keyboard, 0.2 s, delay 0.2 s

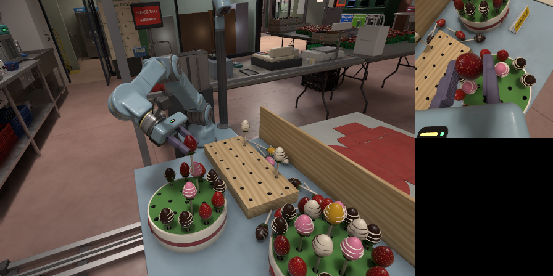R -74 294 469, 75 50 -43, -49 -3 -87, 34. Base. Camera 556, -4 50 87, 100 7 0

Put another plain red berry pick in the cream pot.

> a33 f32 s18 e1 j1 x1
